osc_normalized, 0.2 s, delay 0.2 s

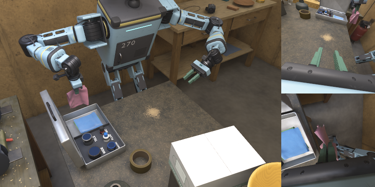R 223 -443 128, -22 0 -98, -98 0 22, 3. L 470 139 147, 0 -88 -47, -100 0 0, 34. Base. Camera 1237 -621 930, -66 38 -65, 50 86 0

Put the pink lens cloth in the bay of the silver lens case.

[0.071, -0.007, -0.033, -0.002, 0.016, 0.002, 0.94, 0.000, 0.000, 0.000, 0.000, 0.000, 0.000, 0.38, 0.000, 0.000, 0.000]
